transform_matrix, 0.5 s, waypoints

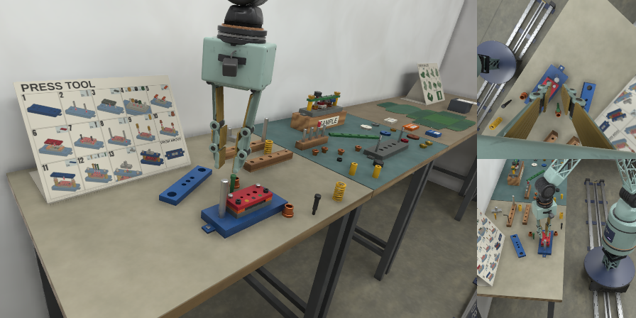R 714 61 1012, 0 -1 -100, 100 4 0, 28. Base. Camera 491 623 1292, 31 -85 -42, -92 -38 10
matrix: -0.043 0.999 0.003 0.714 0.999 0.043 -0.006 0.061 -0.006 0.003 -1.000 1.012; gripper: 0.028
base: 0.000 0.000 0.000

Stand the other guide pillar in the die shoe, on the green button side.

matrix: 0.256 0.967 -0.004 0.739 0.967 -0.256 0.000 -0.132 -0.001 -0.004 -1.000 1.025; gripper: 0.032
